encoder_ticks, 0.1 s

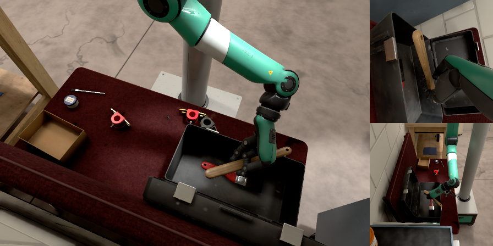R joints -92 -9 76 -55 -80 62, 253 268 146, 39 -47 -79, 82 57 6, 12, tips 22 36 153, 24 81 155, 9 56 78. Camera 543 188 844, -46 -15 -88, -36 93 2
998,1940,2915,1427,1137,2758,12,22,36,153,24,81,155,9,56,78

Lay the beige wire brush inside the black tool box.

1027,1953,2902,1449,1121,2799,0,25,55,148,26,63,149,9,56,79
